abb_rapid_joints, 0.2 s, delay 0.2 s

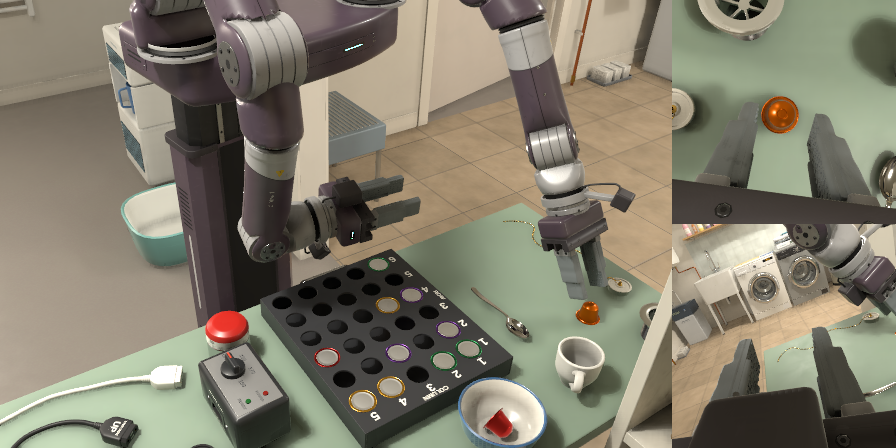R joints 6 62 63 69 -80 -95 -3, 350 -1 176, 29 96 4, 95 -28 -16, 44. L joints -2 54 64 33 -55 -1 -127, 588 172 58, 50 -2 -87, -7 -100 -2, 40. Torso joints 858. Base. Camera 933 -636 722, -62 53 -57, 65 76 0
T_ROB_R: MoveAbsJ [6.3,61.5,62.9,68.5,-80.1,-94.7,-3.4], vmax, fine, tool0;
T_ROB_R: g_MoveTo 43.9;
T_ROB_L: MoveAbsJ [-1.6,53.9,63.5,33.2,-55.4,-0.6,-127.2], vmax, fine, tool0;
T_ROB_L: g_MoveTo 40.3;
Set_torso [858.3];
Set_base [0.0,0.0,0.0];

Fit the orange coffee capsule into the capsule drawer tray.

T_ROB_R: MoveAbsJ [6.3,61.5,62.9,68.5,-80.2,-94.7,-3.5], vmax, fine, tool0;
T_ROB_L: MoveAbsJ [-1.5,64.2,55.6,30.9,-55.8,-0.9,-126.8], vmax, fine, tool0;
T_ROB_L: g_MoveTo 34.0;
Set_base [0.2,0.2,0.0];
